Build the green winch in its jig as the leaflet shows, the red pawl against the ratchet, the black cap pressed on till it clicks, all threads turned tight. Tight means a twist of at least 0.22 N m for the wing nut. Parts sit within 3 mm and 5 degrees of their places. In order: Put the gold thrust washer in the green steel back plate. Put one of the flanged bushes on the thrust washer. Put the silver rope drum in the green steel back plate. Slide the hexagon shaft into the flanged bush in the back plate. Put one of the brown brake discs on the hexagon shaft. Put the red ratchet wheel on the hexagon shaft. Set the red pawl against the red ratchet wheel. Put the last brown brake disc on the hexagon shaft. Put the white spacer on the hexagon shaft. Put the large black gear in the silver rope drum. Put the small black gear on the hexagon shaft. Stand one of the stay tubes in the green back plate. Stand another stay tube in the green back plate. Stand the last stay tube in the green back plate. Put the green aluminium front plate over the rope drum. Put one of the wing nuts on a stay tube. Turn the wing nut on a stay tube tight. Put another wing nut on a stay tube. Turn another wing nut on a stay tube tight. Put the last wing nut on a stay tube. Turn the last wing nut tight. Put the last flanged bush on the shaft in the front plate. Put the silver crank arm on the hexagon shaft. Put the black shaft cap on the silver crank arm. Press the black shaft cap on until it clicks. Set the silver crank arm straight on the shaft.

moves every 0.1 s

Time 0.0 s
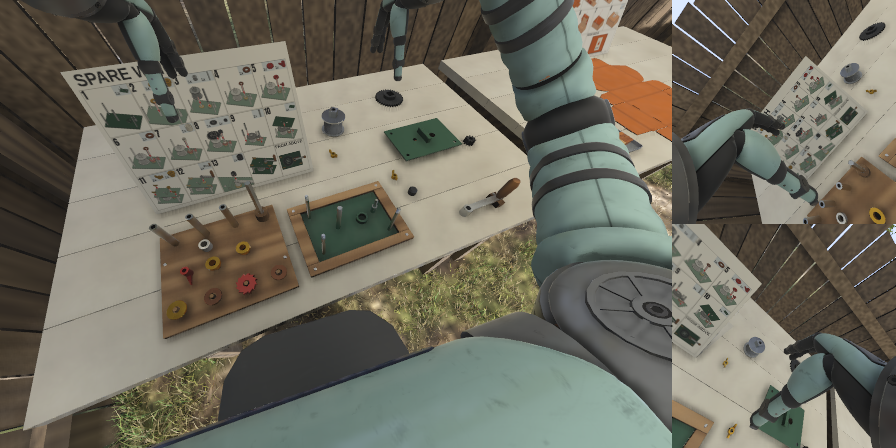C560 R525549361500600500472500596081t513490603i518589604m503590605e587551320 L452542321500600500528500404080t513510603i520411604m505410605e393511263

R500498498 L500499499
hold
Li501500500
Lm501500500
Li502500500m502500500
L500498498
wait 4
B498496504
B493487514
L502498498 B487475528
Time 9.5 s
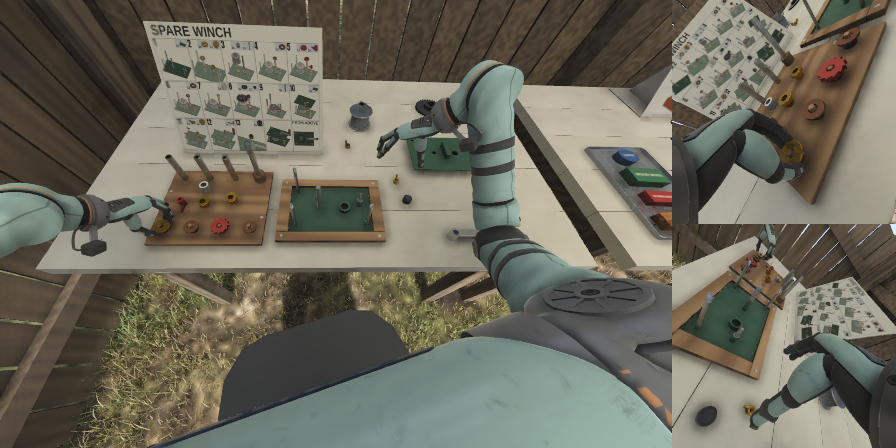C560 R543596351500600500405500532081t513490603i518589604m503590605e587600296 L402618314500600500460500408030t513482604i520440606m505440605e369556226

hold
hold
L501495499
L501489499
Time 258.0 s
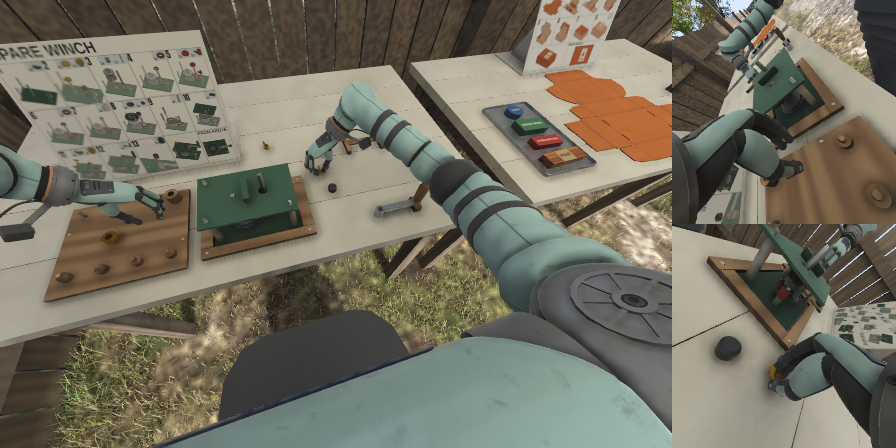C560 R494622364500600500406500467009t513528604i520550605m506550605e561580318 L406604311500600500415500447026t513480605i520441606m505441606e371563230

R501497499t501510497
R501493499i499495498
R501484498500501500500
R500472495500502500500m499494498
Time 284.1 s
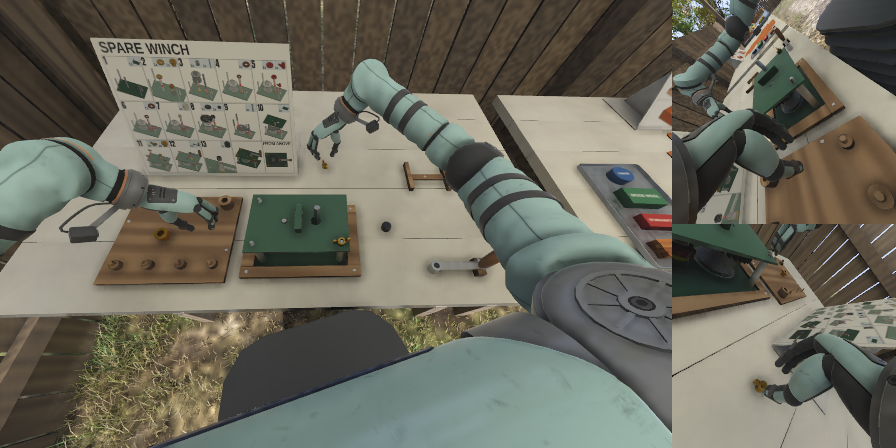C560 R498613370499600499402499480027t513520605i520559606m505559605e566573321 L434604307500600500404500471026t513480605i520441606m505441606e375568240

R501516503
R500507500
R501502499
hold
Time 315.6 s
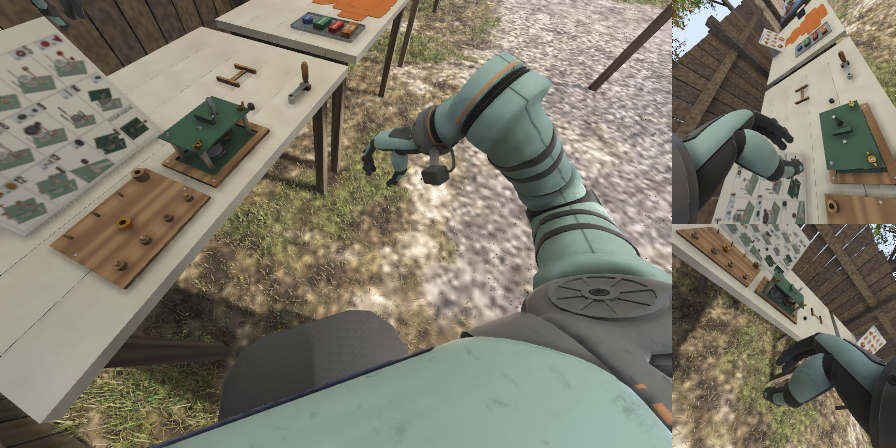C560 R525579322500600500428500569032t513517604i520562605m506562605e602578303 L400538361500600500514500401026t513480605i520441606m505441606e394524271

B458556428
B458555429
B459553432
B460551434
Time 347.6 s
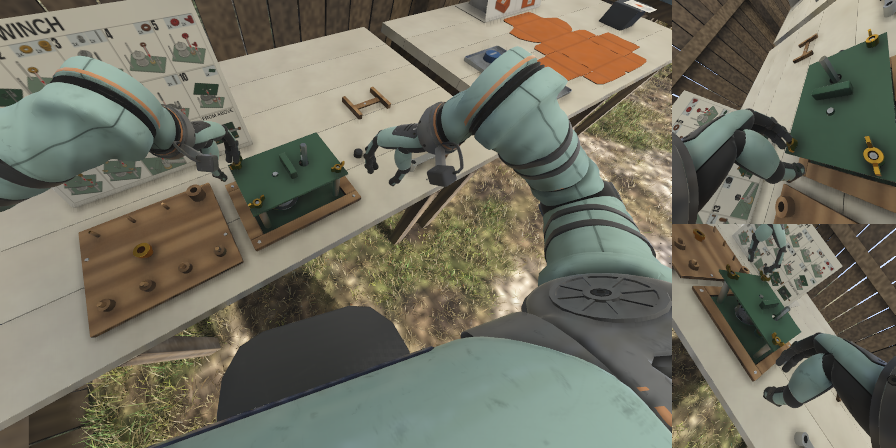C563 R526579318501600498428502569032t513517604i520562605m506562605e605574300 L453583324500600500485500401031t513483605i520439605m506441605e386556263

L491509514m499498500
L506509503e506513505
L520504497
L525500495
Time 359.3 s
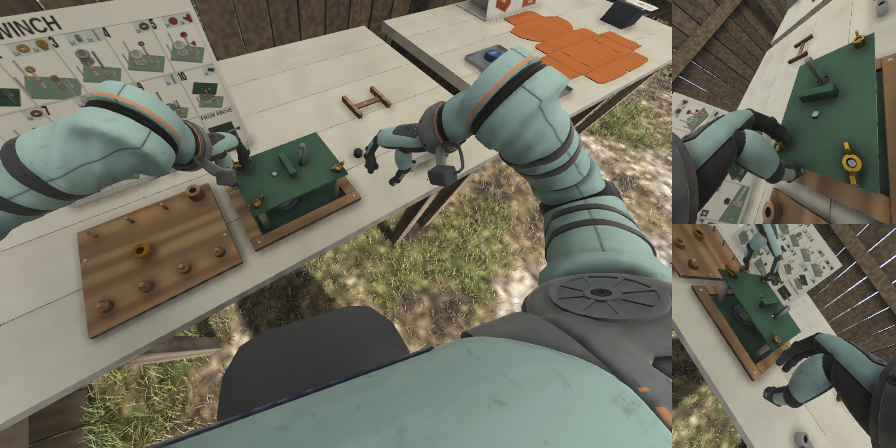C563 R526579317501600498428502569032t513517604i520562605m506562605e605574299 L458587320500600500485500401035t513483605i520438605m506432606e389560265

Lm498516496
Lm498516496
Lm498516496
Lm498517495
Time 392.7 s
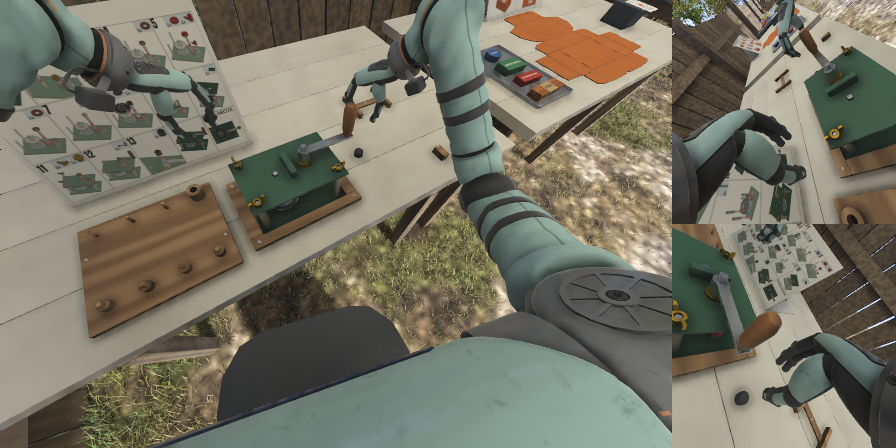C563 R520583361500600501411500547034t513516605i520563606m506562606e577585310 L442572334500600500438500421039t512487605i520435606m505435605e387556263

R507542506500493500500e488528484
R505541504500495500500e490524484
R503536502500497500500e492519486
R502528501e493515489
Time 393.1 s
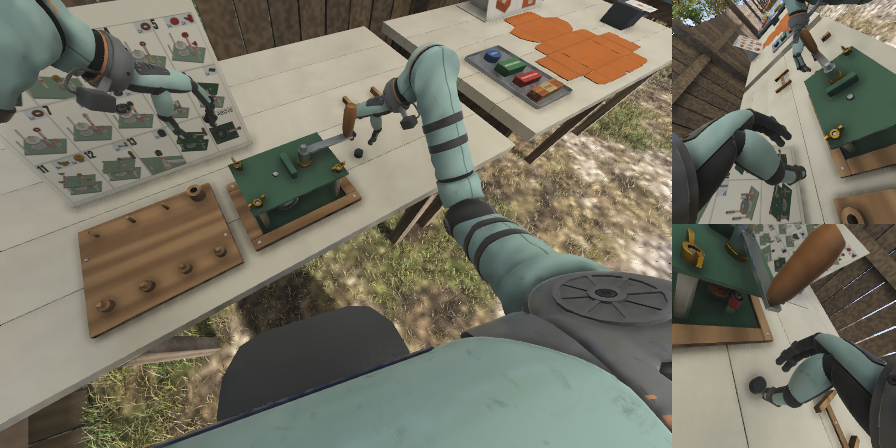C563 R522601363499600500408499540034t513516605i520563606m506562606e573596303 L442572334500600500438500421039t512487605i520435606m505435605e387556263

R501519500
R500510499
R500504499
hold
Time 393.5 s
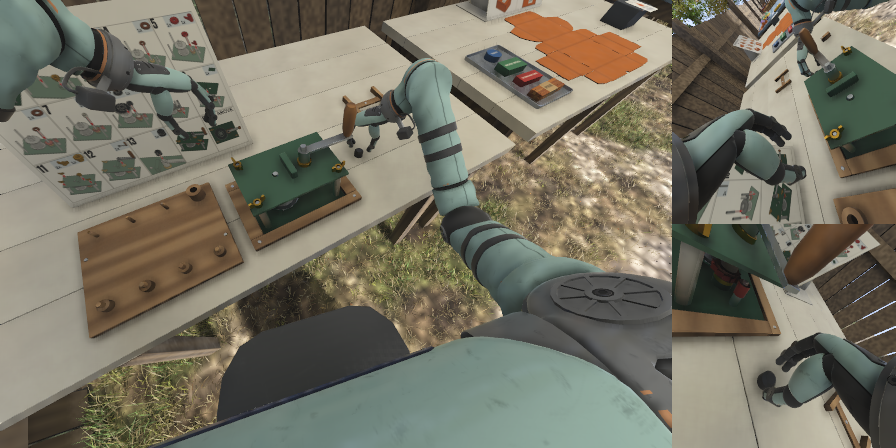C563 R522606363499600500409499540034t513516605i520563606m506562606e572599300 L442572334500600500438500421039t512487605i520435606m505435605e387556263

hold
hold
R500504498
R500511498
R500512499500499500500
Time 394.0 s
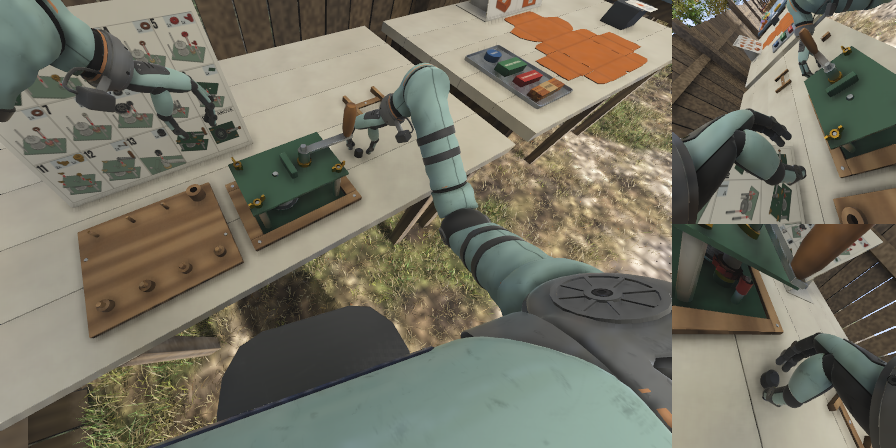C563 R522608363500600500409499540034t513516605i520563606m506562606e572600299 L442572334500600500438500421039t512487605i520435606m505435605e387556263

R500509499
R500504499
hold
hold
Rt500505500i500496500m499496500
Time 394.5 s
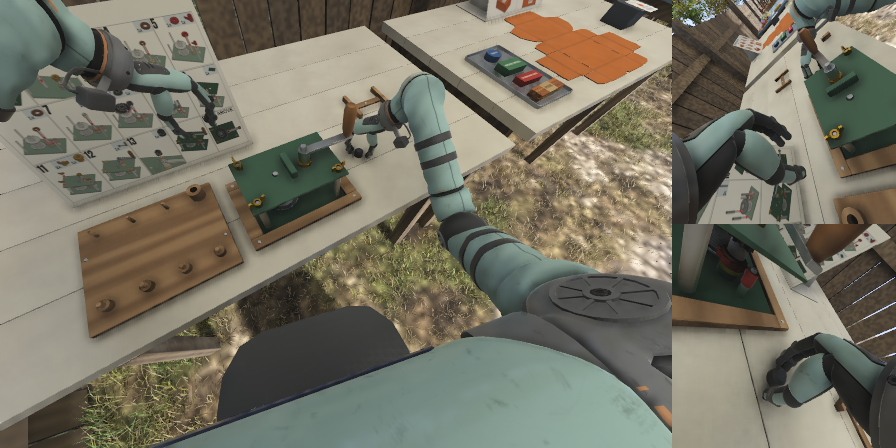C563 R522611363500600500408500540034t513516605i520563606m506562606e572601298 L442572334500600500438500421039t512487605i520435606m505435605e387556263

Rt500507500i500494500m499494500
Ri500494500m500494500
Rt500506500i500493500m500494500
Rt500505500i500493500m500494500
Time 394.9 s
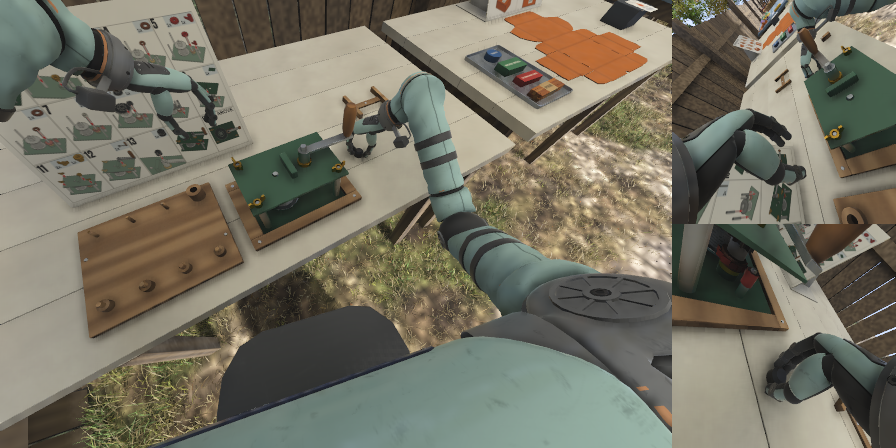C563 R522611363500600500408500540021t513522605i520556606m505556606e572601298 L442572334500600500438500421039t512487605i520435606m505435605e387556263

Rt500500499i500493499m500496499
Rt500504499i499498499
Rt500510497i499498498m500497498
Rt501515496i499497498m500497498
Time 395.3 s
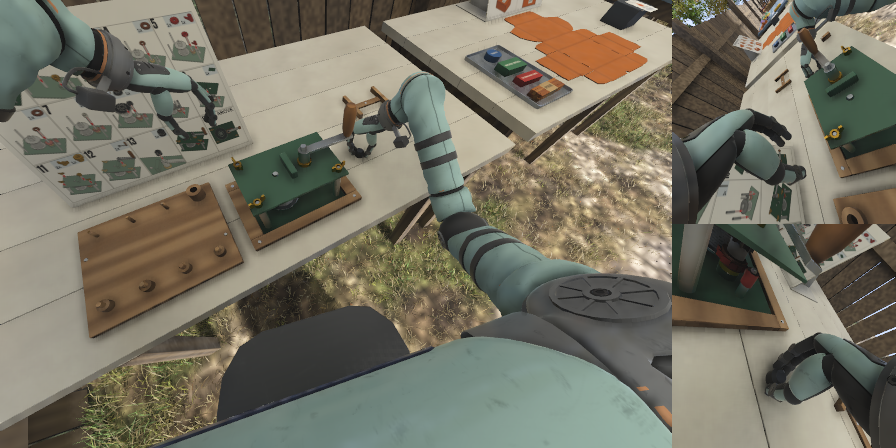C563 R522611363500600500408500540019t513522605i520553605m505553605e572601298 L442572334500600500438500421039t512487605i520435606m505435605e387556263

Rt501513496m500496498
Rt501511497i499494499m500495498
Rm500494498
hold
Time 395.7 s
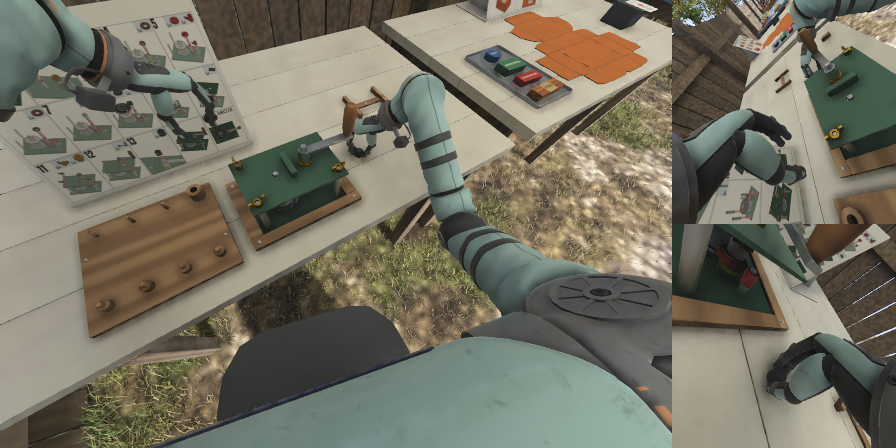C563 R522611363500600500408500540018t513524604i520554606m506554605e572601298 L442572334500600500438500421039t512487605i520435606m505435605e387556263

hold
R500495499
R500488499
R496476501e496489512
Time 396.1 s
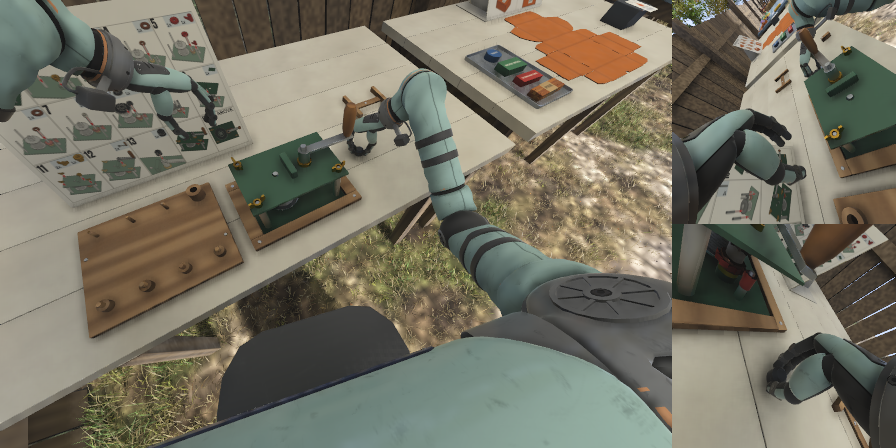C563 R522609363500600500408499540018t513524604i520554606m506554605e572600299 L442572334500600500438500421039t512487605i520435606m505435605e387556263

R490465505e491482519
R479460510500501500500
R470460513500502500500
R465460512500502500500
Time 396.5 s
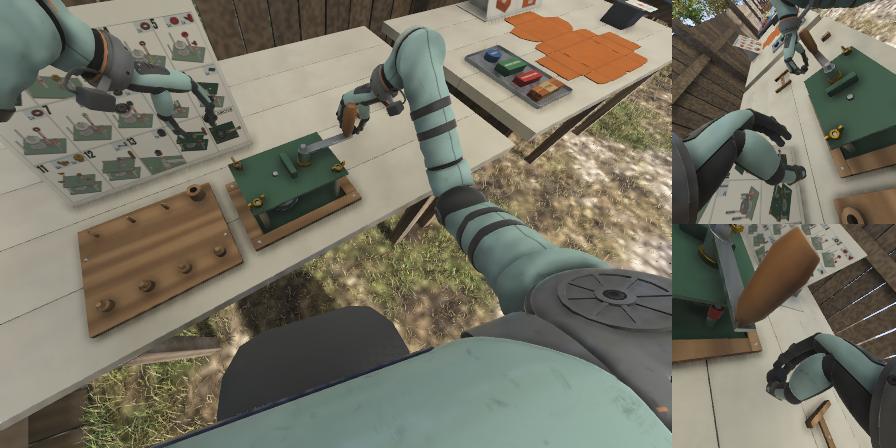C563 R513593367500600500409500541018t513524604i520554606m506554605e566590309 L442572334500600500438500421039t512487605i520435606m505435605e387556263

R463460507
R464460499501502500500e472473516
R467460490e475477512
R472467478500502501500e483485507
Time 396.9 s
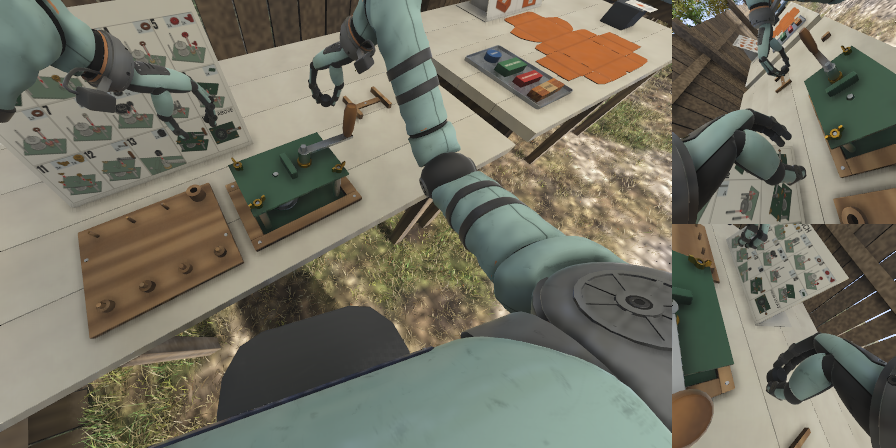C563 R498577368500600500410500543018t513524604i520554606m506554605e556578316 L442572334500600500438500421039t512487605i520435606m505435605e387556263

R477478468500503501500
R483488458
R489495451500502500500
R494498448e510507497
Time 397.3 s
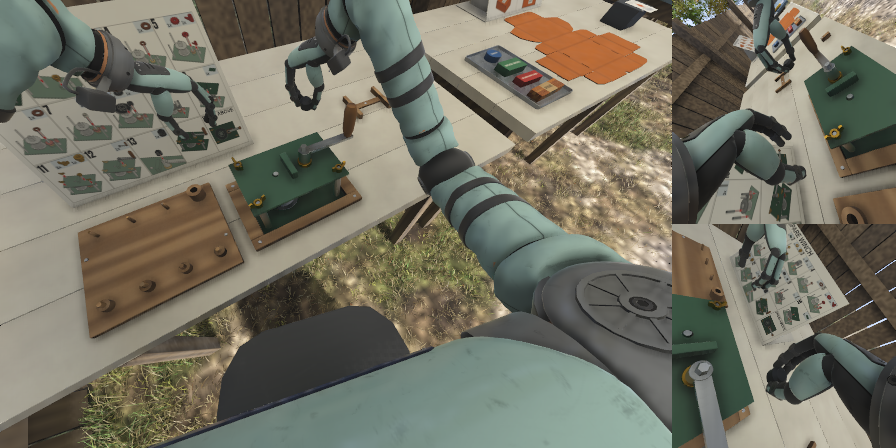C563 R489571351500600501412500547018t513524604i520554606m506554605e556578316 L442572334500600500438500421039t512487605i520435606m505435605e387556263

R498499450499501500500e511505498
R501500462e509502499
R502500477
R501504488
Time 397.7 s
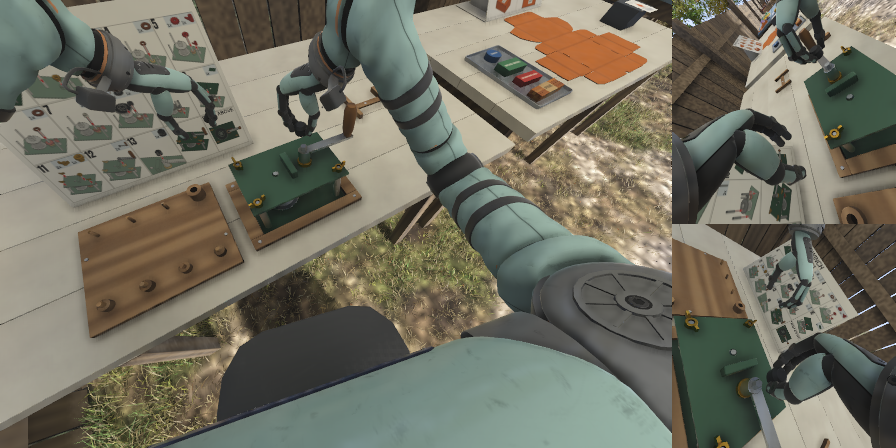C563 R489571334500600501412500548018t513524604i520554606m506554605e560579316 L442572334500600500438500421039t512487605i520435606m505435605e387556263

R501509495
R501509499
R501507499
R501503499
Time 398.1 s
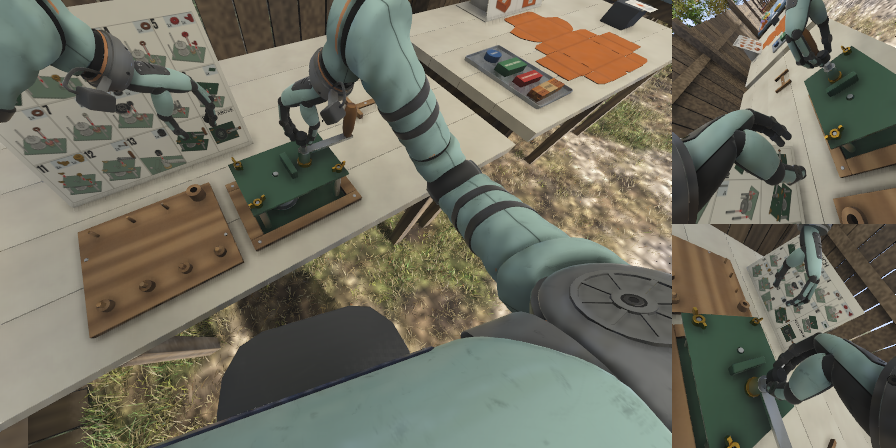C563 R489575333500600500412500548018t513524604i520554606m506554605e561582314 L442572334500600500438500421039t512487605i520435606m505435605e387556263

hold
hold
R502501499
R503503499
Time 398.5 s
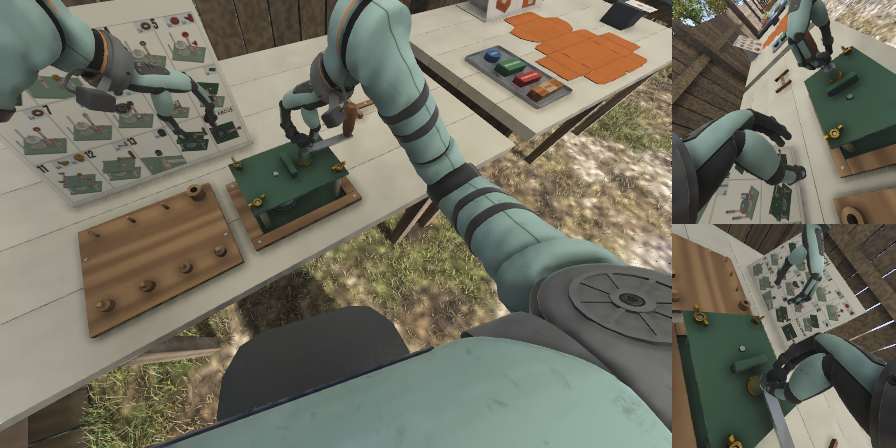C563 R489576334500600500412500548018t513524604i520554606m506554605e561583314 L442572334500600500438500421039t512487605i520435606m505435605e387556263

R502503499
R501503499
R500502499
R500501499
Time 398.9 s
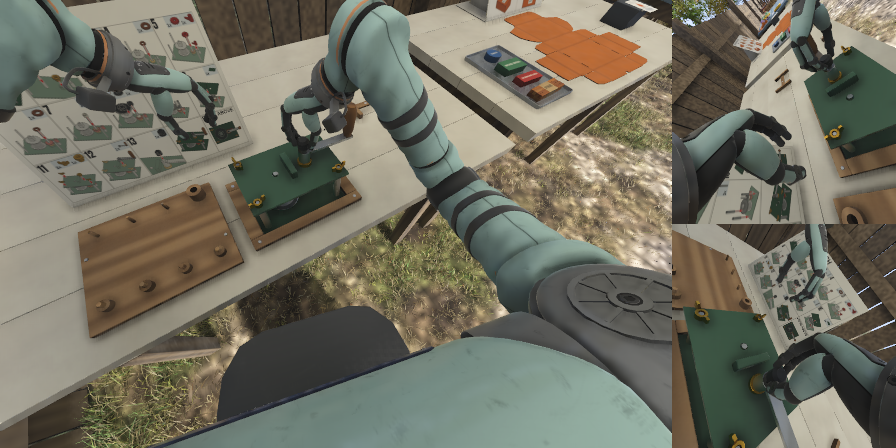C563 R489578334500600500412500547018t513524604i520554606m506554605e561584313 L442572334500600500438500421039t512487605i520435606m505435605e387556263

R501500499
R501500499
hold
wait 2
R501499499
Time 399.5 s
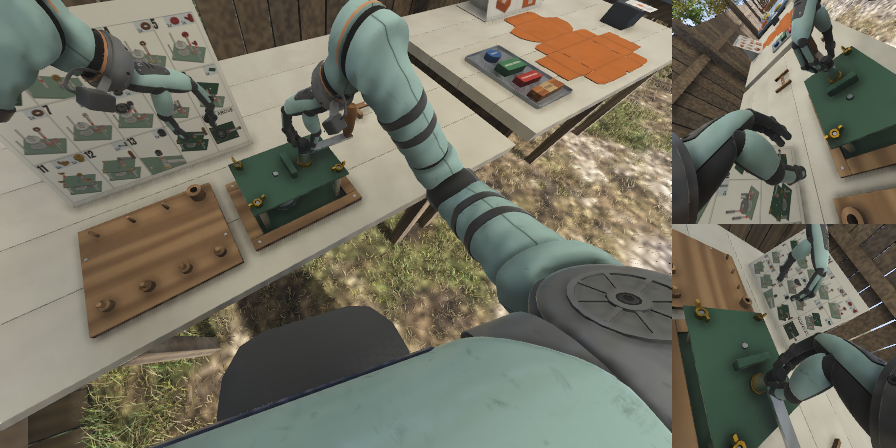C563 R489578334500600500412500548018t513524604i520554606m506554605e561585313 L442572334500600500438500421039t512487605i520435606m505435605e387556263

R501501499
R501501499
R501501499t502510498i499493498m499494498
Re496505497
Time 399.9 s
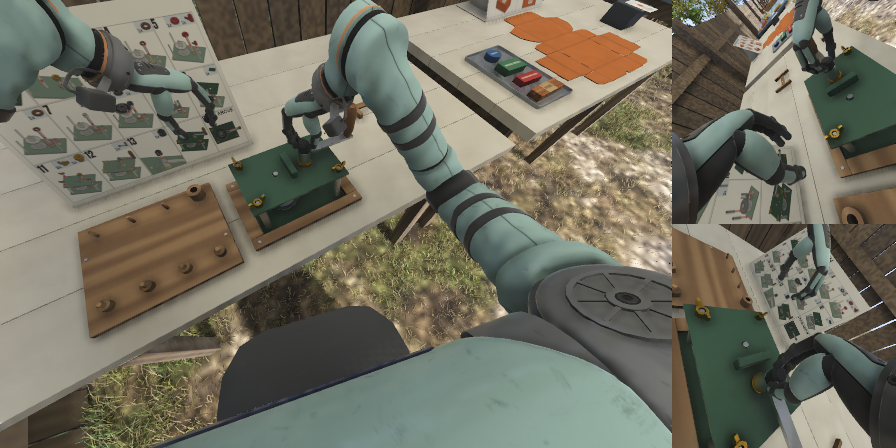C563 R489579334500600500412500547018t513524604i520554606m506554605e561586312 L442572334500600500438500421039t512487605i520435606m505435605e387556263

hold
hold
hold
hold
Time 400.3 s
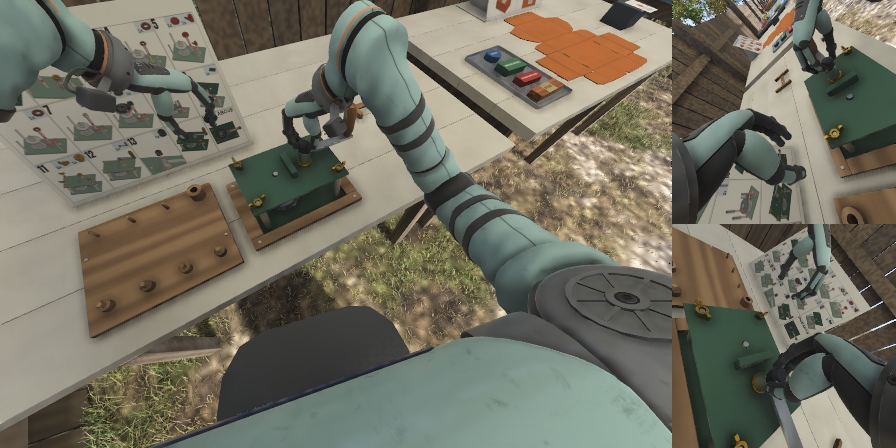C563 R489579334500600500412500548017t514524605i521554606m505553605e561587312 L442572334500600500438500421039t512487605i520435606m505435605e387556263

hold
hold
R501499499
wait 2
Rt500505499i499497499m500498499
Rt499500500i500500501m500499500
Rt500499500i500501500m500501500
Rt500498500i500501500m500502500
Rt500498500i500502500m500502500
Rt500497500i500503500m500503500
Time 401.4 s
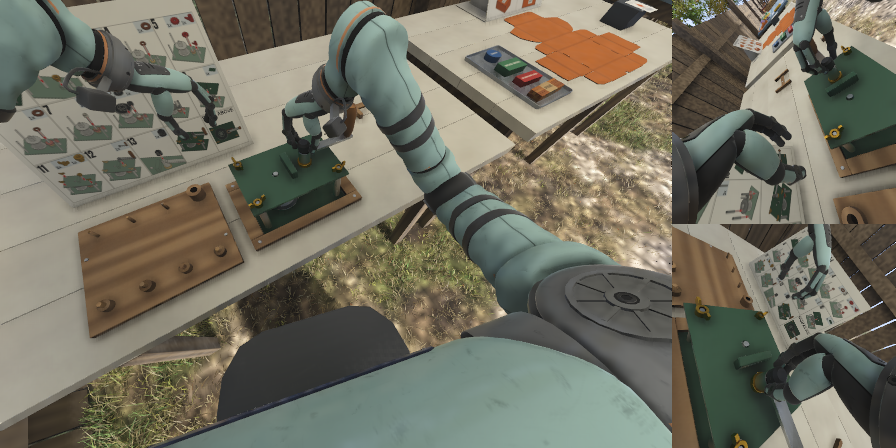C563 R489580334500600500412500548023t514521605i521556606m505556605e561587312 L442572334500600500438500421039t512487605i520435606m505435605e387556263

Rt500499500
hold
hold
Rt499500500
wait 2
R500495499
R500490499
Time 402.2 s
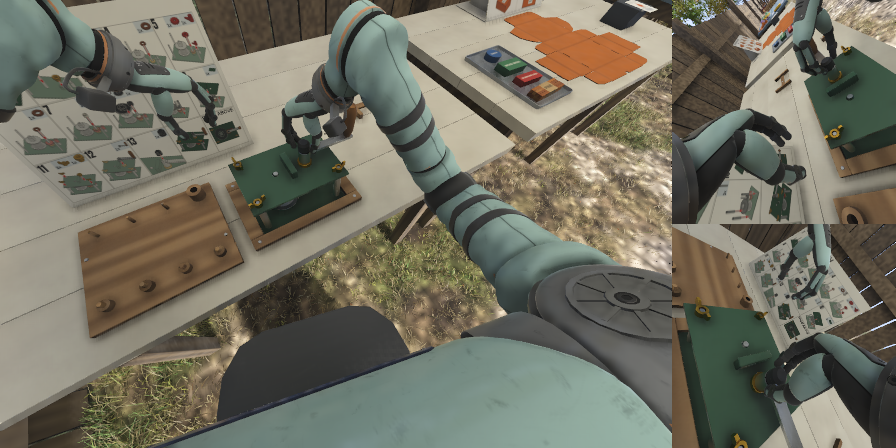C563 R489579334500600500412500548026t513520605i521558606m505558605e561586312 L442572334500600500438500421039t512487605i520435606m505435605e387556263

R500487498
R500487498
R500491499
R500495499500501501500
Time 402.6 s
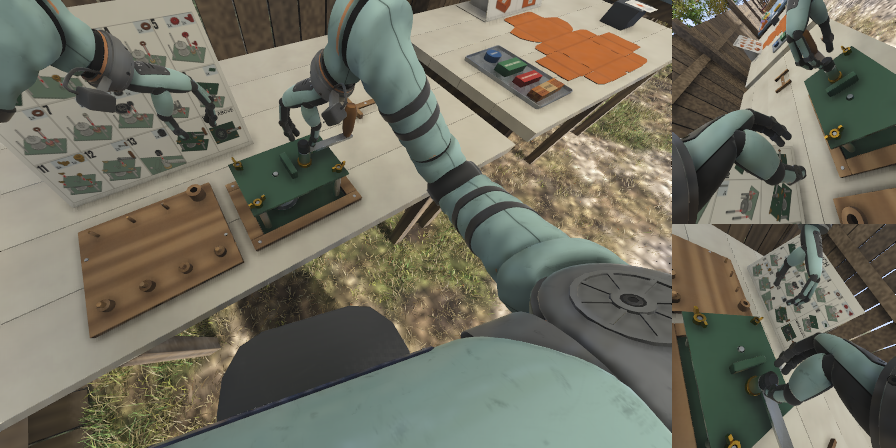C563 R489575334500600500412500547026t513520605i521558606m505558605e561582314 L442572334500600500438500421039t512487605i520435606m505435605e387556263

hold
R501498499500500500500
hold
hold
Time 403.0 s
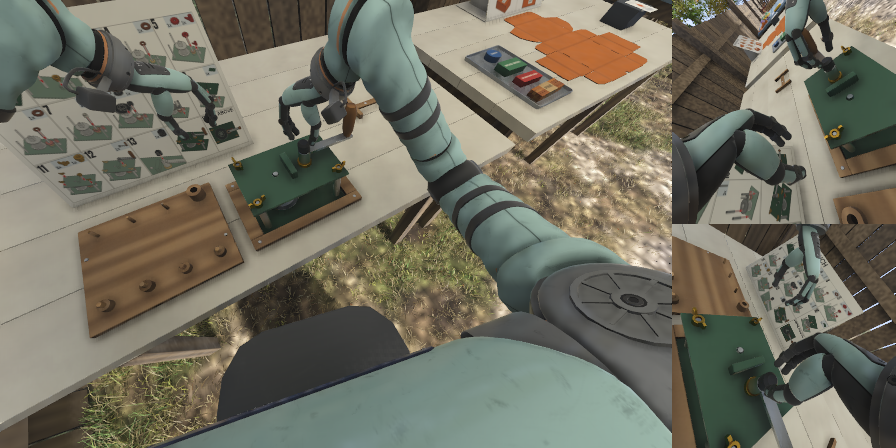C563 R489574334500600500412500548026t513520605i521558606m505558605e561582315 L442572334500600500438500421039t512487605i520435606m505435605e387556263

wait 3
Rt500506500i499493500m501495500
hold
Rt500506500i500493500m500494500
R501499499t500506499i500495499m500497499
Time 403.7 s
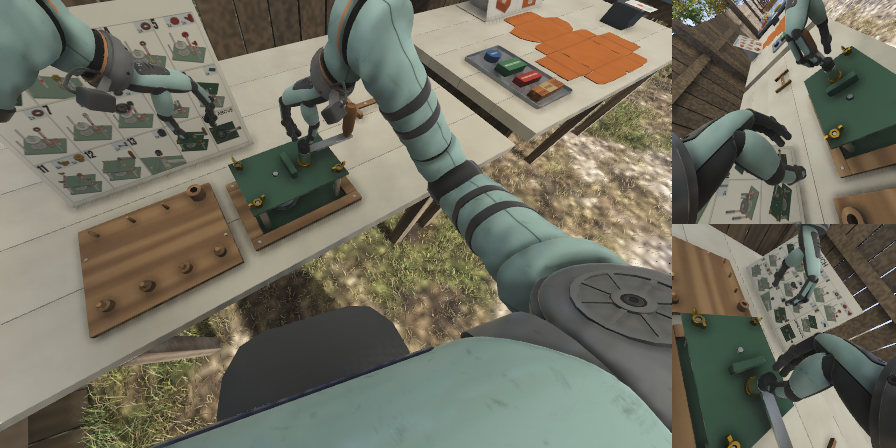C563 R489574334500600500412500548013t513526605i520551606m505552606e561582315 L442572334500600500438500421039t512487605i520435606m505435605e387556263

R501501499t502519493i498490496m499491496
R501503499t500501500i500500499m500499500
R500505499
R500506499i501505502
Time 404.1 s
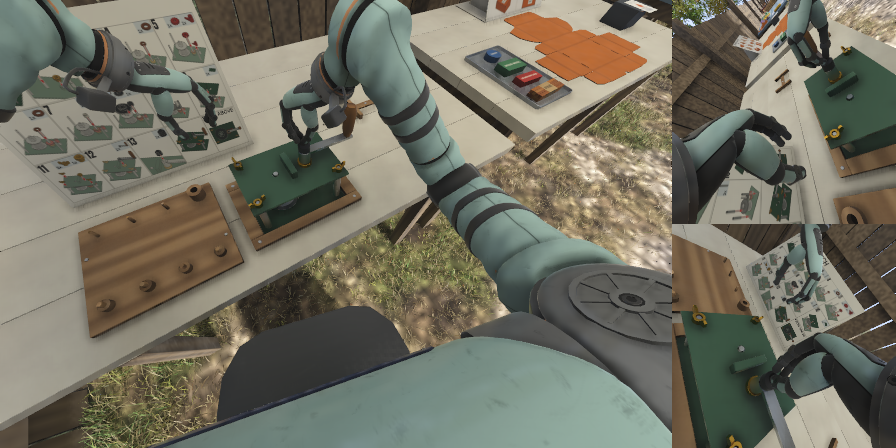C563 R489576334500600500412500548004t514533603i520549605m505550605e561583314 L442572335500600500438500421039t512487605i520435606m505435605e387556263

R501509499t499493502e496512493
R501512500t499492502
R501513501t499491503
R501513501t498490503
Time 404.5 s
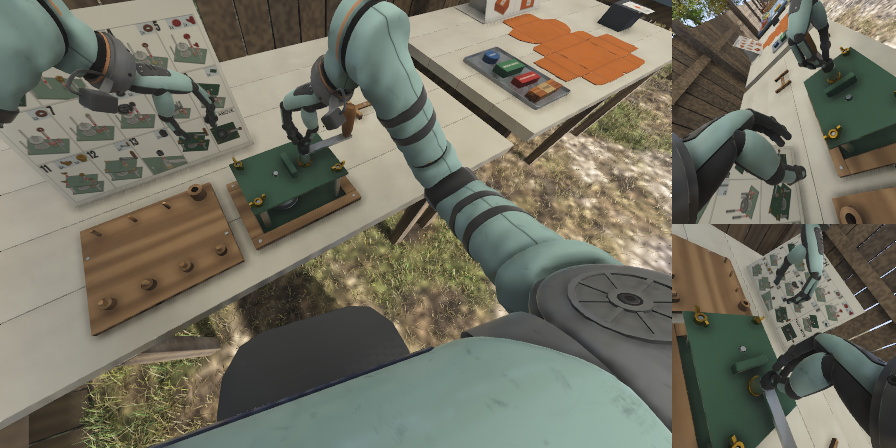C562 R489576335499600500412499548004t514534602i520551606m505551605e560585314 L442572335500600500438500421039t512487605i520435606m505435605e387556265

Rt498488504
Rt498487504
R501514501t498486504
Rt498485504
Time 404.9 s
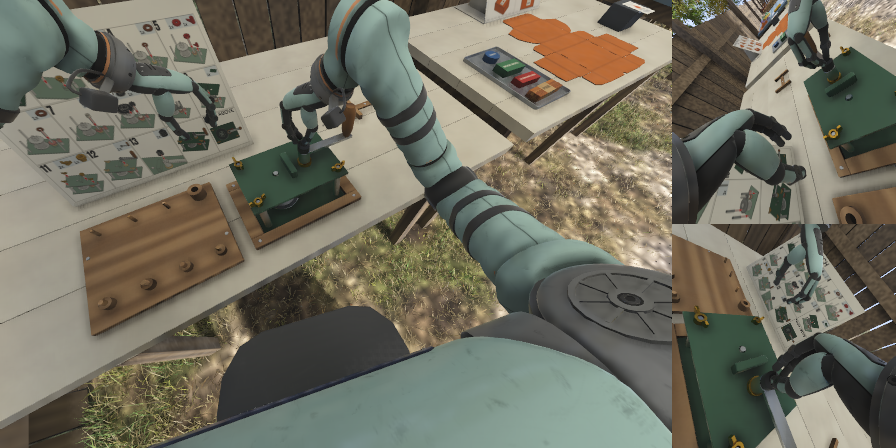C562 R489576335500600500412499548005t513533603i520551606m505550605e560585315 L442572335500600500438500421039t512487605i520435606m505435605e387557265

Rt498484503m500500501
Rt498483503
R501514501t498482503m500501502
R501512501
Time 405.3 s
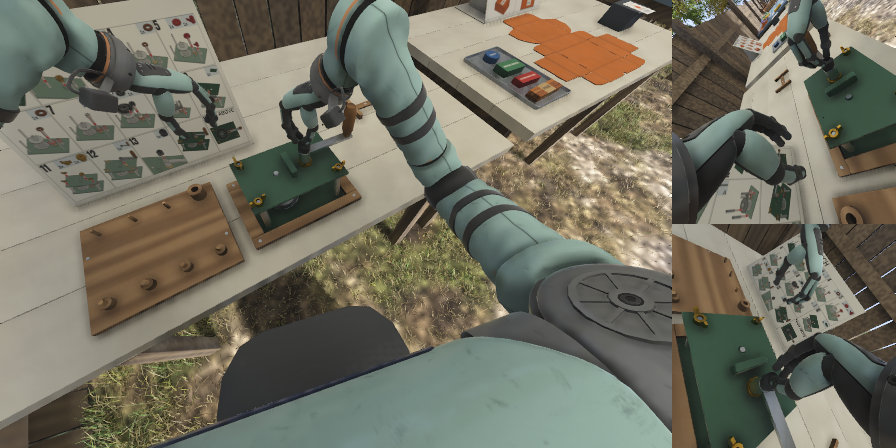C562 R489576335500600500412500548007t513531603i520551606m505549605e560584315 L442572335500600500438500421039t512487605i520435606m505435605e387556265

R502509500t498482503
R502503500m500501500
R502497500t498482503m500500499
R502493499t499491502
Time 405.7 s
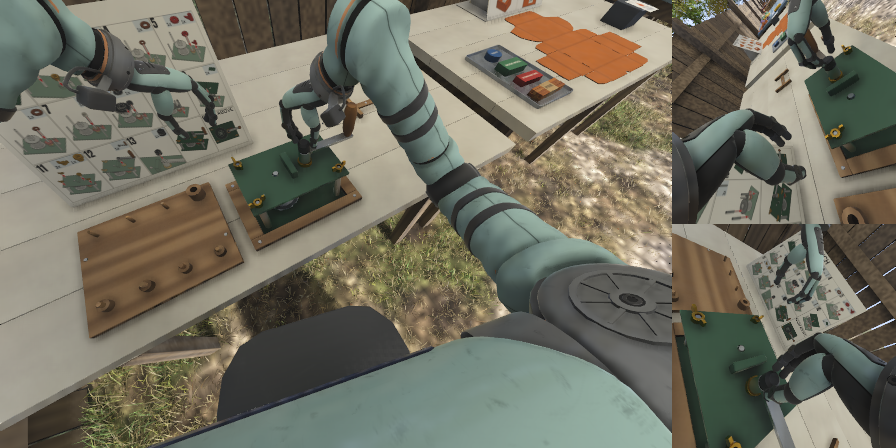C563 R489575334500600499412500548023t511515606i520551606m505551606e561583313 L442572335500600500438500421039t512487605i520435606m505435605e387556263

R502491497t501508499
Rt502513499
Rt501512498
hold
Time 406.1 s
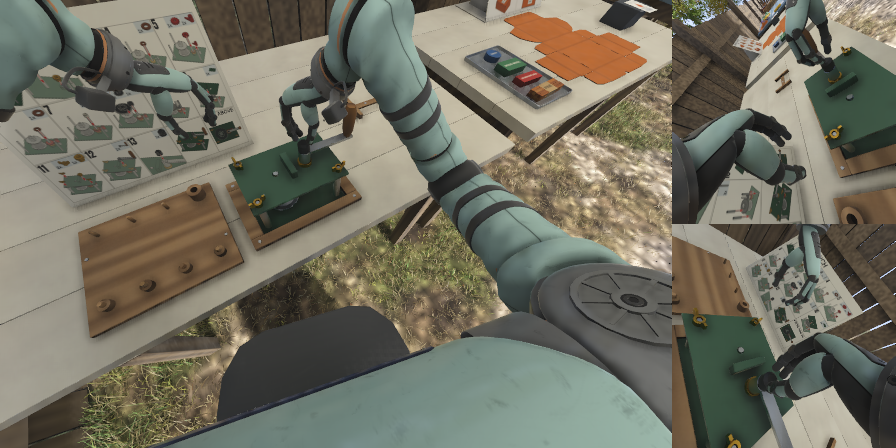C563 R489574334500600500412500548012t512526605i520551606m505551605e561582315 L442572334500600500438500421039t512487605i520435606m505435605e387556263

Rt500503499
hold
hold
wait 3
Ri500499500m500499500
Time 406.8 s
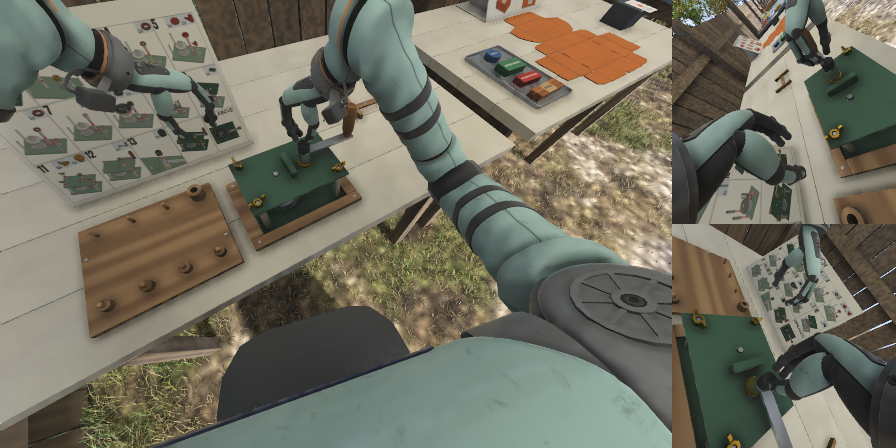C563 R489574334500600500412500548010t513528605i520551606m505550605e561582315 L442572334500600500438500421039t512487605i520435606m505435605e387556263

R500499499500499500500
hold
hold
R501501498
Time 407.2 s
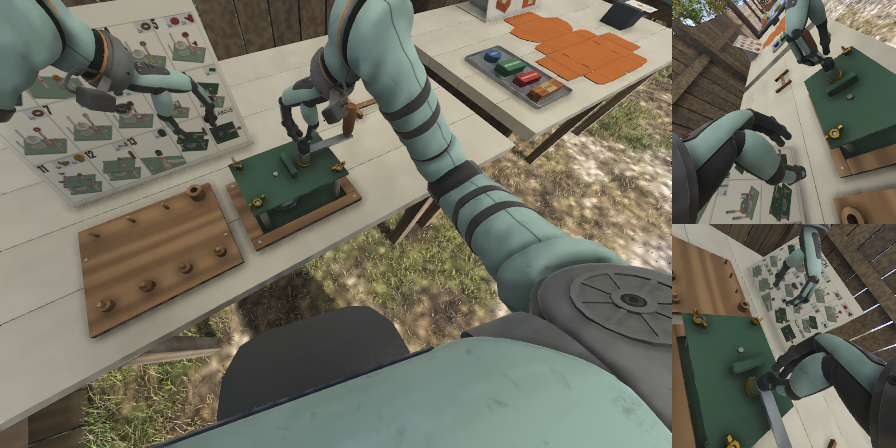C563 R489574334500600500412500547009t512528605i520550606m505550605e561582315 L442572334500600500438500421039t512487605i520435606m505435605e387556263

R501503498
R501505499
R500507499
R500509499e496512493
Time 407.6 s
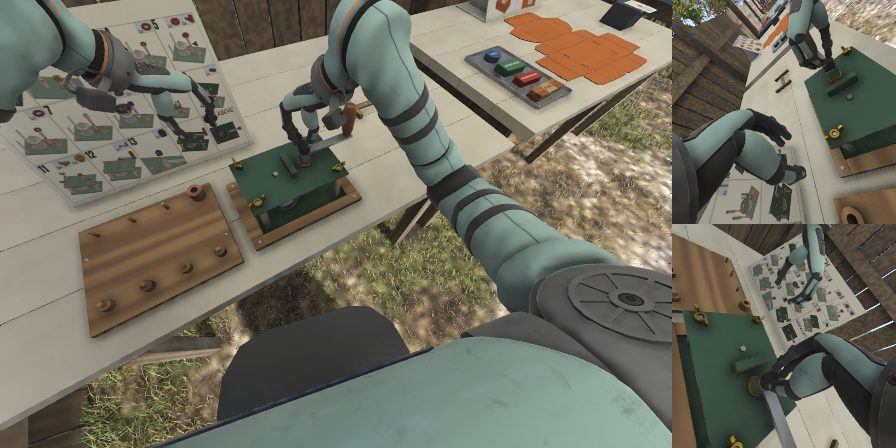C563 R489577334500600500412500547011t512527605i520550606m505552606e561584314 L442572335500600500438500421039t512487605i520435606m505435605e387556263

R501511499t500501500e496514493
R501510500t501502500
R501510500i500499499
Rm500496498
Rm500495498
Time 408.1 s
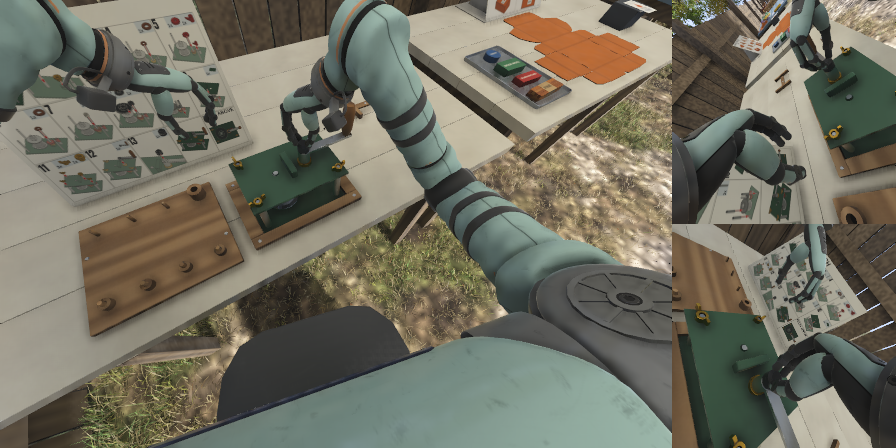C563 R489577334500600500412500547011t512528604i520551605m505553606e560585314 L442572335500600500438500421039t512487605i520435606m505435605e387556264

R500510500t502506499i499496499m500494498
Rt501506498
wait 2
R501511500
R501513500m500495498
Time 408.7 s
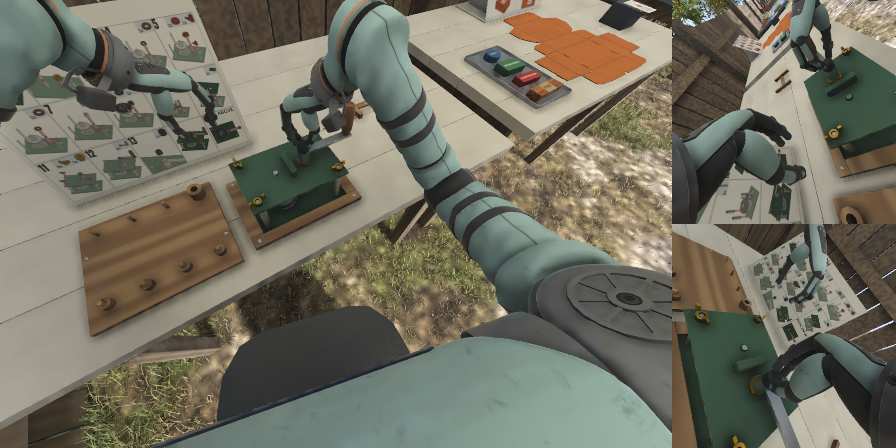C563 R489577334500600501412499547011t512528603i520551605m505553606e560585314 L442572335500600500438500421039t512487605i520435606m505435605e387556264

hold
hold
hold
R501509501
R501505500
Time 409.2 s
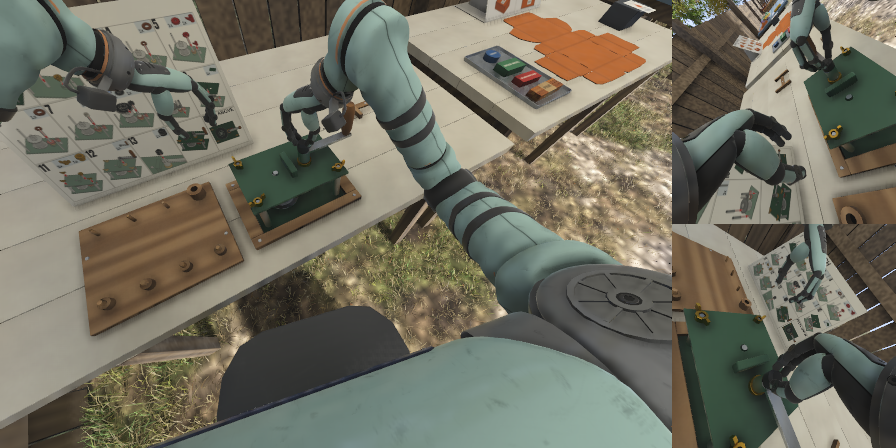C563 R489577334500600501412499547011t512528603i520551605m505553605e560585314 L442572335500600500438500421039t512487605i520435606m505435605e387556264

R501499500
R501493500
R501491499
R501491497t501505499
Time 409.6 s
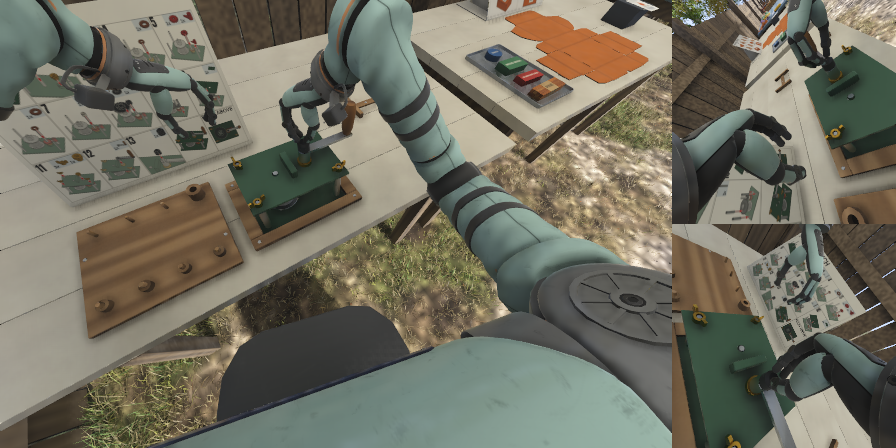C563 R489575333500600500412500547004t513532603i519548605m505549604e561582314 L442572334500600500438500421039t512487605i520435606m505435605e387556263

R501494497t501503500i500498500m500498500
Rt501503500m500498500
Rt500500501i500499500m500499500
Rt499494502i501504501m500503501
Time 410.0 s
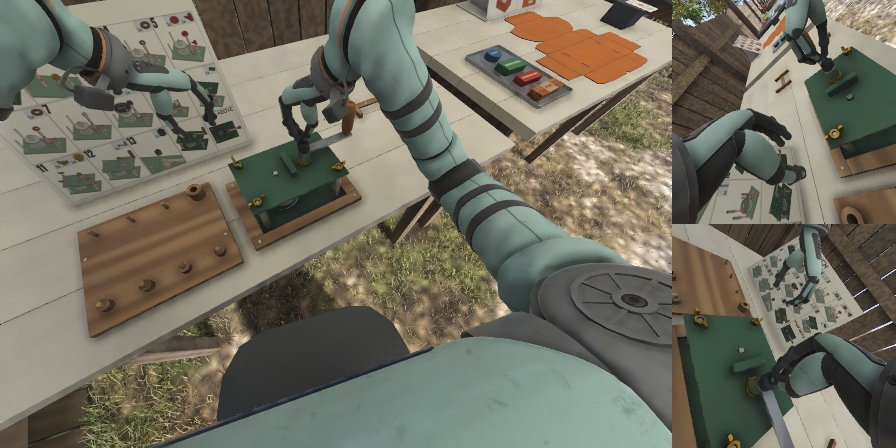C563 R489574333500600500412500547000t513535603i519546605m505547604e561581315 L442571334500600500438500421039t512487605i520435606m505435605e387556263

hold
hold
Ri500501500
hold
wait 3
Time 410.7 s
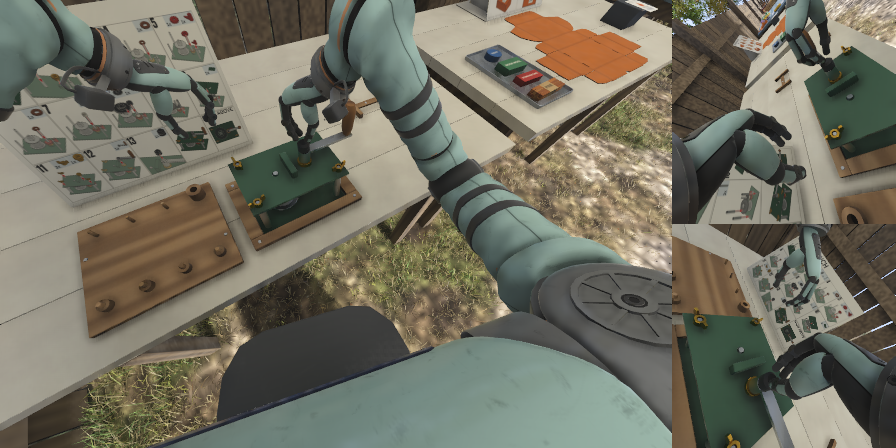C563 R489574333500600500412500547008t512529605i520550605m505550605e561581315 L442572334500600500438500421039t512487605i520435606m505435605e387556263

Rt500496500i500503500m500503500 L501496499t500503500i500497500m500497501
R501498499t500491500i500509500m500509500 L501492499t500508500i500492500m500491501
R501495499t500486500i500514500m500514500 L500487499t500513500i500487500m500486500
R501490499t500483500i500517500m500516500 L500484499t500517500i500484500m500484500
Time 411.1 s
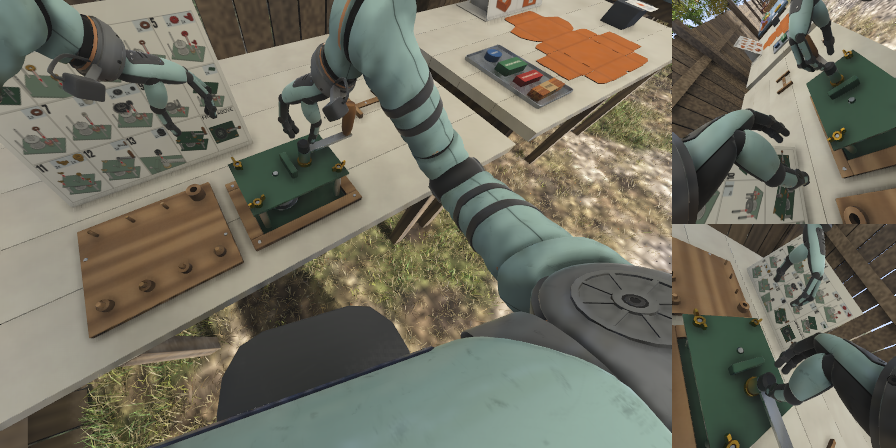C563 R489573333500600500412500547030t512519605i520561605m505561605e561581315 L442568334500600500438500422059t512496605i520425606m506424606e387554263

R503480500t500482500i500518500m500517500 L501487499t500517498i499486499m500483499
R507470503t500481500i500518500m500518500 L501492499i500489498
R515465508t500481499i500517499m500518500e508473510 Lm500494500
R524467513t501485498i500511499m500515500e513477507 Lm500498500
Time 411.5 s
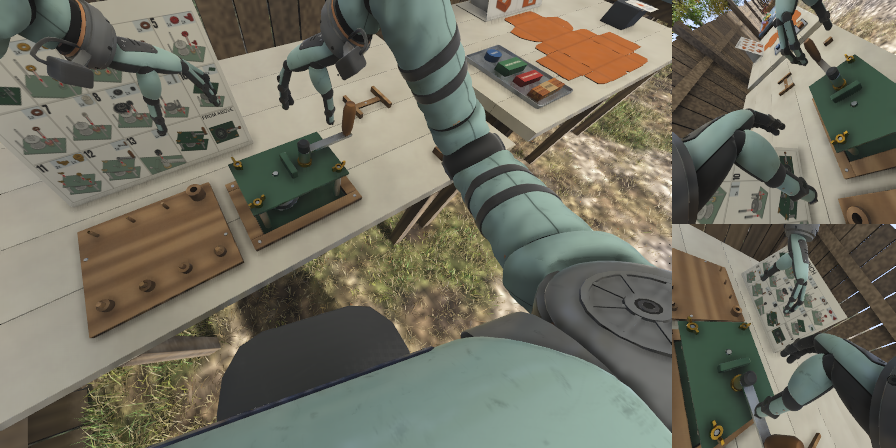C563 R494560336500600500412500547075t512496605i520583605m505583605e564570319 L442565334500600500438500421080t512510603i520411604m506410605e387551264

R533476518i500508499e519486502 Li500499500
R539486523e522495498
R540494523e521501496
R536498520t500499500e518504495
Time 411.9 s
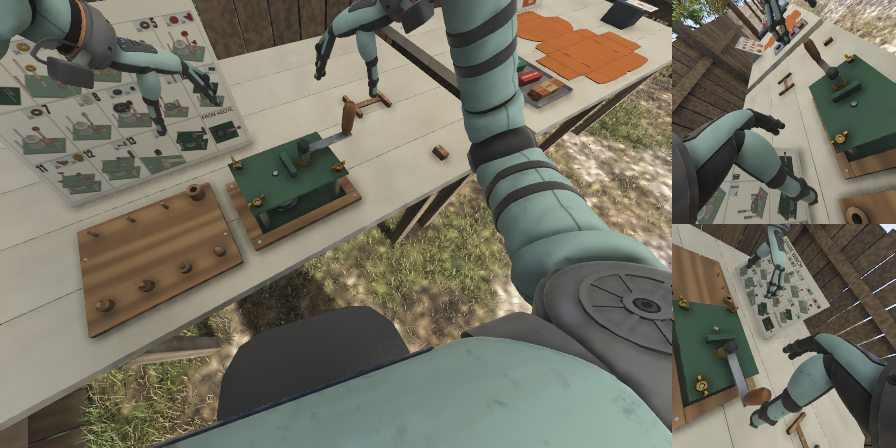C563 R510555346499600500412500547081t513490603i520589604m505589605e574566319 L442565334500600500438500421080t512510603i520411604m506410605e387551264

R528499516e513503496
R520499511e507502497
R511499506
R505498502
